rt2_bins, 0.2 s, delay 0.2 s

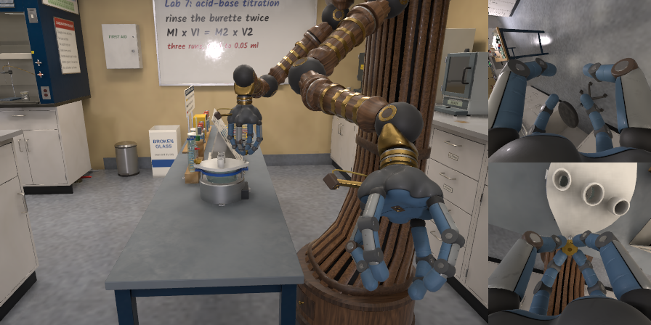R 560 138 189, 0 0 -100, -47 -88 0, 22, tips 0 -21 178, 21 0 178, 1 21 178, -20 0 178. L 439 1034 218, 30 68 -67, 54 -70 -46, 70, tips 0 45 179, 45 0 179, 0 -45 179, -45 0 179. Base. Camera 707 1437 522, -11 -95 -28, -99 11 -1

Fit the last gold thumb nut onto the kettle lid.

0 128 128 124 128 128 128 245 128 128 128 128 128 128 128 128 128 128 128 128 128 128 128 128 128 128 163 128 128 128 128 128 128 128 128 128 128 128 128 128 128 128
